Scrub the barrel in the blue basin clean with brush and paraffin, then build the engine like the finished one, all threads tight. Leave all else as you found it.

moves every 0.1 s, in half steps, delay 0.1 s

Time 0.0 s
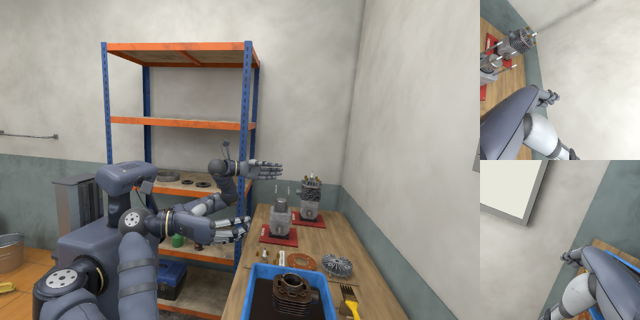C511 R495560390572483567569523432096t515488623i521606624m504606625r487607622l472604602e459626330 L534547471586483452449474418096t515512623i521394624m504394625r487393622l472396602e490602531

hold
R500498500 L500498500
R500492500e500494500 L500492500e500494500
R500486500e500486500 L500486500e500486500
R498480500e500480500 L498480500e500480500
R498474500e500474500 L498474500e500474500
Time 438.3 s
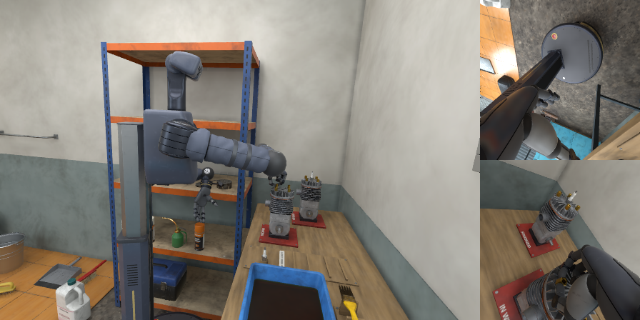C511 R550589544501600501592499540003t516535607i519559609m506545563r490543556l478542551e530541452 L465624530542540419560420492096t515512623i521394624m504394625r487393622l472396602e381588553

Rt499497500i500503500
R504500492500502502500t499496501i500504500
Rt500494500i499506500m500499502r500499502l500499501
Rt501496499i499504499m500499506r500497503l500499503
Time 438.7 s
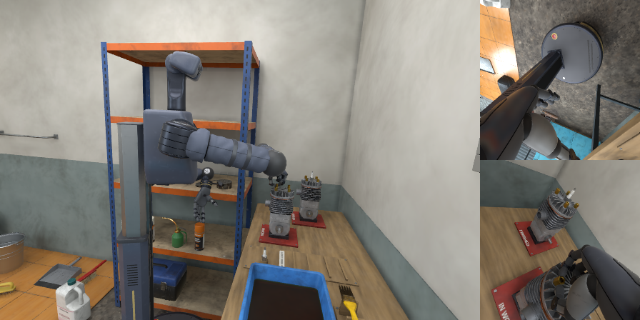C511 R551589542500600500592500538007t516532607i519562609m506545563r490543556l478542551e530541451 L465623529542540419560420491096t515512623i521394624m504394625r487393622l472396602e381588553

Ri499502499m500498507r500498506l501498506
Rt501500500m500499507r500500505l501499504
Rm500500505r500500503
Rt501501500m500500504r500500502l500500502
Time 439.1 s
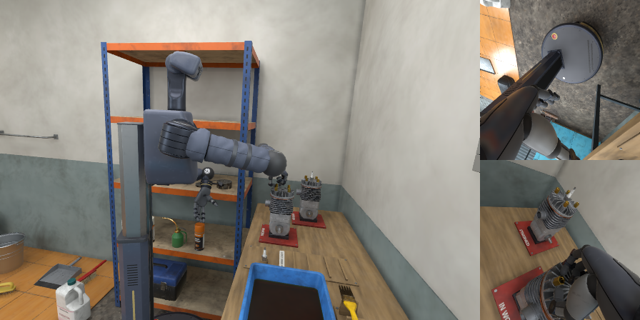C511 R551589543500600500593500538012t516528606i518566608m506543570r490541562l478540556e530541451 L465624530542540419560420492096t515512623i521394624m504394625r487393622l472396602e381588553

Rr500500502
Rm500500501r500500502
Rr500500502l500500502
R500492500500496500500
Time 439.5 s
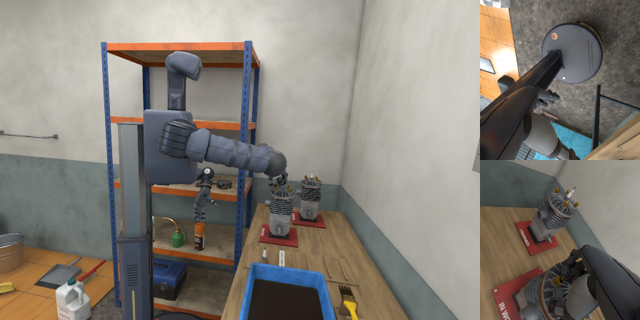C511 R551589542500600500592500538011t517528606i518566608m506543574r490541564l478540558e530541451 L465624529542540419560420491096t515512623i521394624m504394625r487393622l472396602e381588553

R502476500500492500500
R512470497500486500500r500499501l501499501
R530480495500478500500
R546492492500474500500
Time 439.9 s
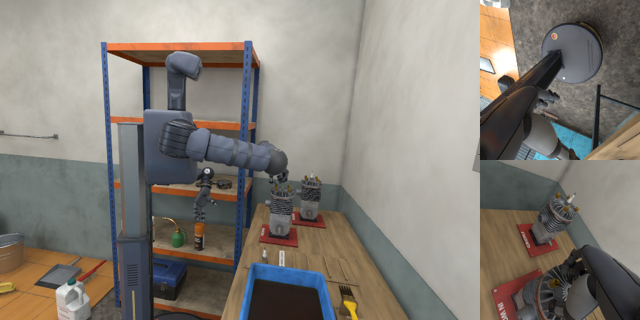C511 R552585542500600500590500544011t517529606i518566608m506543574r490541566l478540559e530539450 L465623530542540419560420492096t515512623i521394624m504394625r487393622l472396602e381588553

R556498492502470500500
R554502492502472500500
R540510492500476500500
R524518495500482500500
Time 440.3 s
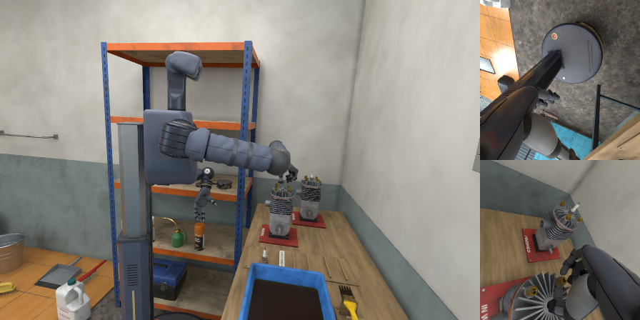C511 R563585541499600500579500562011t517529606i518566608m506543574r490540566l479539560e531538445 L465624529542540419560420491096t515512623i521394624m504394625r487393622l472396602e381588553

R510524500500486500500e500504496
R500524500500492500500
hold
R498504500502498500500
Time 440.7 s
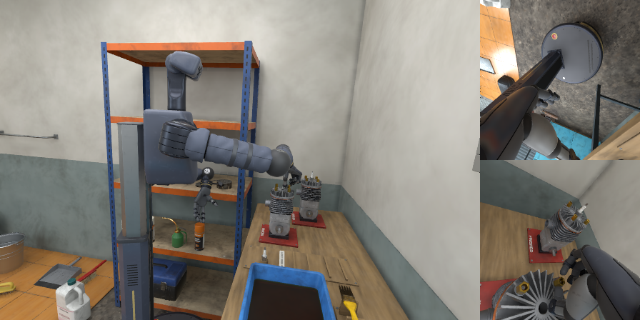C511 R566589540499600499572501570011t517529606i518566608m506543574r490540566l479539560e531539444 L465623530542540419560420491096t515512623i521394624m504394625r487393622l472396602e381588553

R500500500
R500500498500500500500
hold
Rt500503500i500497500
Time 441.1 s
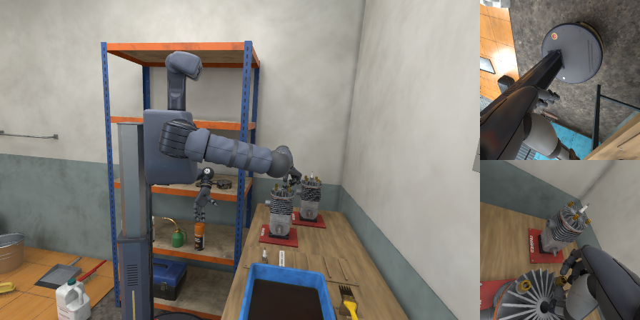C511 R566590540499600500571500570011t517529606i518566608m506543574r490540566l479539560e531540444 L465624529542540419560420491096t515512623i521394624m504394625r487393622l472396602e381588553

Rt500504499i500497499r500500499l500500499
R502498500t500502500i500498500r500501500l500501500
Rt500503500i500495500l500501500
Rl500500501
Rt500502500i500495500l500499500
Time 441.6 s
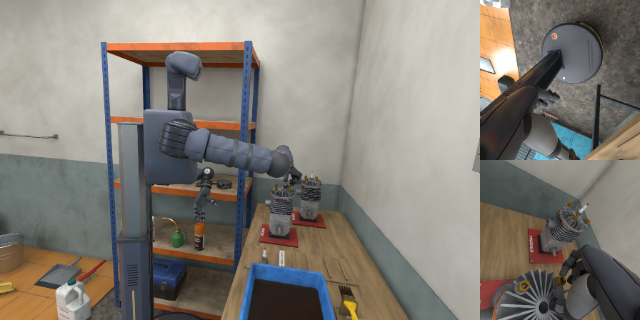C511 R566589540499600500571500570006t517532606i518562608m506543574r490541566l479540560e531540444 L465624529542540419560420491096t515512623i521394624m504394625r487393622l472396602e381588553

Rt500502500i500495500r500499500
Rt501503498i501495498r500499499
Rt502513493i503487492m500500497r500500497l501501498
R498500498t503521487i505480485r500500497l501500497
Rt503522485i504479483m500500497r500500497l501501497
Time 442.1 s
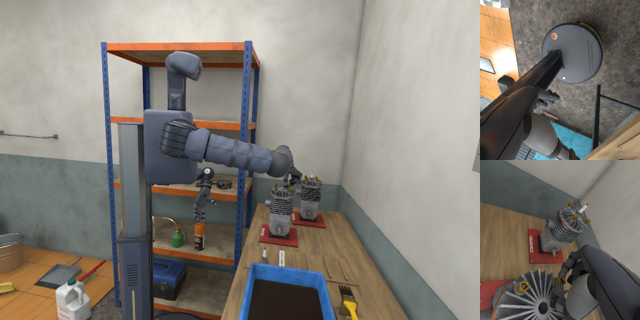C511 R566589540499600500571500570001t518534606i520558608m506543573r490540565l479539559e531540444 L465624530542540419560420491096t515512623i521394624m504394625r487393622l472396602e381588553

Rt503524484i503477482m500500497r500500497l501500497
R500500498500502500500i505476482m500500497r500500497
Rm500500497r500500497l500500498
R500500498m500500497r500500497l500500498
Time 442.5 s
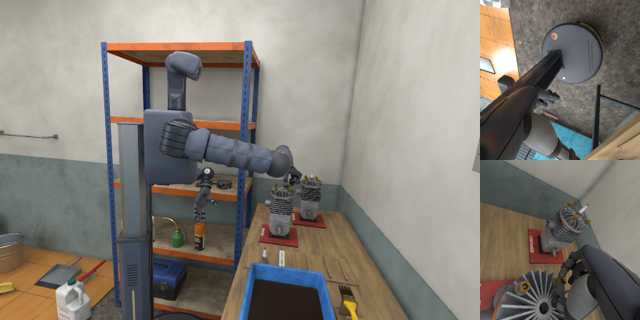C511 R566589540499600500571500570001t516535606i519559608m506543569r490540561l479539556e531540444 L465624530542540419560420492096t515512623i521394624m504394625r487393622l472396602e381588553

R500500498498512500500
R500500496498526500500m500500497r500501498l500501498
R502500496500532500500
R502500496500534500500
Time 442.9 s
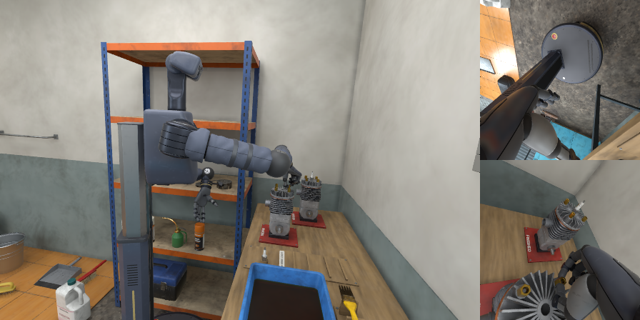C511 R566589540499600500577500563001t516535606i519559609m506543566r490540558l479540553e531540445 L465624530542540419560420492096t515512623i521394624m504394625r487393622l472396602e381588553

R502500494500536500500m500501498r499501499l500501499
R502500494498534500500
R502500494498522500500
Rm500501500r500501499l500501499
